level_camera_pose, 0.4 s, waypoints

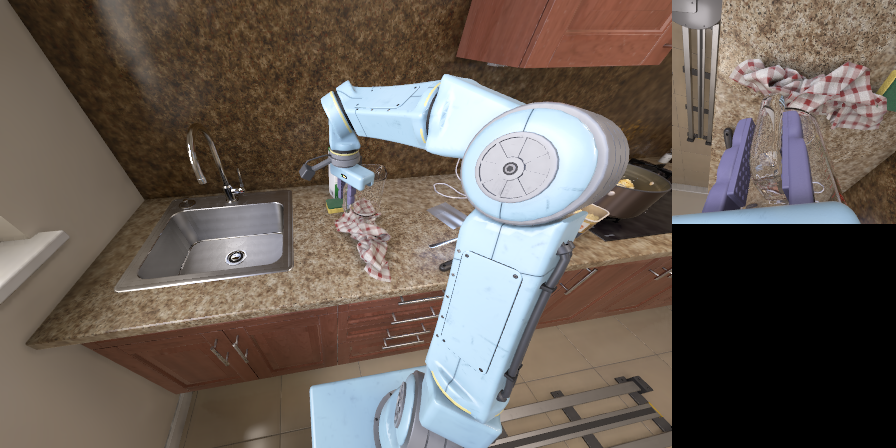R 19 315 473, 0 100 1, -64 0 76, 22. Base. Head -9 41. Camera 1504, 0 66 75, 100 0 0
R505579368500600501436500576022 B500500500 E500500

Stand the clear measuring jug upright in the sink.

R505579368501600501436500576000 B500543500 E499500
